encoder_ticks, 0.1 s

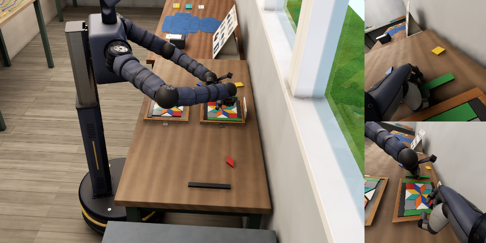R joints 77 63 -90 86 125 -54 -35, 532 -270 112, -25 27 -93, 68 74 3, 12, tips 17 28 107, 18 66 108, 6 43 74, -10 40 66, -22 39 59. L joints 61 -9 -81 50 19 -97 141, 632 -11 2, 34 -6 -94, -25 -97 -3, 13, tips 18 -28 106, 17 -68 108, 6 -44 74, -10 -40 66, -22 -39 60. Torso joints 732. Base. Camera 43 -1705 1095, 17 80 -58, 98 -20 0
2924,2765,1026,3024,3472,1435,1655,12,17,28,107,18,66,108,6,43,74,-10,40,66,-22,39,59,2740,1948,1126,2617,2267,940,3653,13,18,-28,106,17,-68,108,6,-44,74,-10,-40,66,-22,-39,60,732,0,0,2048

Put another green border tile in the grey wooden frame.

2924,2765,1026,3023,3473,1435,1654,12,17,28,107,18,66,108,6,43,74,-10,40,65,-21,39,59,2740,1944,1124,2613,2266,940,3652,12,17,-30,107,17,-64,108,6,-43,74,-10,-40,66,-21,-39,60,732,0,0,2048
